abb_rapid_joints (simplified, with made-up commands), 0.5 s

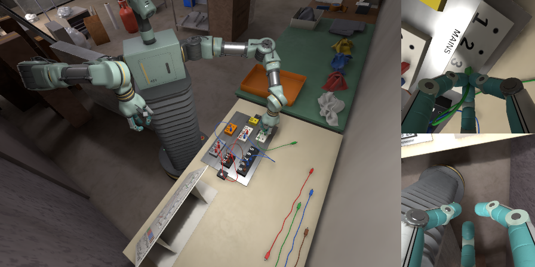R joints 126 30 -104 105 -93 106 -53, 436 -119 401, 0 0 -100, 0 -100 0, 23, tips 0 -19 146, 17 9 147, -17 10 147. L joints 88 69 -112 87 -109 77 94, 454 493 80, 1 -4 -100, -16 99 -4, 2, tips 0 10 145, 7 -4 145, -8 -4 145. Torso joints 440. Base. Camera 973 30 947, -59 9 -80, 29 95 -10
T_ROB_R: MoveAbsJ [126.2,30.0,-103.9,104.6,-92.6,106.1,-53.4], v10, fine, tool0;
T_ROB_R: g_MoveTo 22.6;
T_ROB_R: Set_thumb [0.0,-18.9,146.3];
T_ROB_R: Set_index [16.9,9.4,146.6];
T_ROB_R: Set_middle [-16.9,10.0,146.8];
T_ROB_L: MoveAbsJ [88.4,69.2,-112.1,86.8,-109.0,76.8,94.3], v10, fine, tool0;
T_ROB_L: g_MoveTo 1.7;
T_ROB_L: Set_thumb [0.0,9.7,145.3];
T_ROB_L: Set_index [7.4,-3.6,144.9];
T_ROB_L: Set_middle [-7.7,-3.7,144.8];
Set_torso [439.9];
Set_base [0.0,0.0,0.0];

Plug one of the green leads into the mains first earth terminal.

T_ROB_R: MoveAbsJ [126.2,30.1,-103.8,104.7,-92.6,106.1,-53.3], v10, fine, tool0;
T_ROB_R: g_MoveTo 22.7;
T_ROB_R: Set_thumb [0.0,-19.0,146.3];
T_ROB_R: Set_index [17.0,9.4,146.5];
T_ROB_R: Set_middle [-16.6,9.8,146.7];
T_ROB_L: MoveAbsJ [94.1,71.0,-111.7,89.3,-110.9,84.0,92.2], v60, fine, tool0;
T_ROB_L: g_MoveTo 23.9;
T_ROB_L: Set_thumb [0.0,19.3,146.3];
T_ROB_L: Set_index [16.8,-10.0,146.8];
T_ROB_L: Set_middle [-16.7,-10.1,146.8];
Set_base [-0.1,0.0,0.0];
